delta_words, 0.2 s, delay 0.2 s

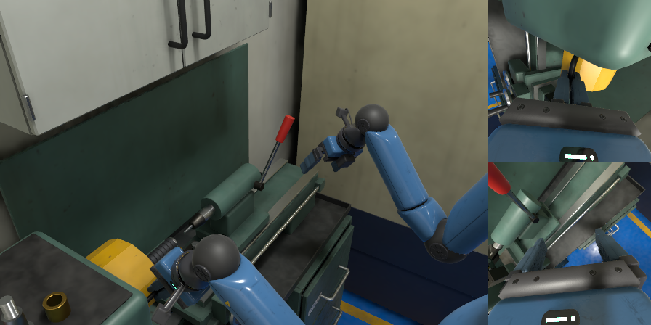R 200 640 967, -39 83 40, 89 22 41, 94. L -173 658 567, -55 75 37, -62 -67 41, 10. Camera 1825, -1 54 84, 100 1 0

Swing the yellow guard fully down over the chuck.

R left 1 L right 1 down 5 near 1 tipnear 1 tipright 1 open 60
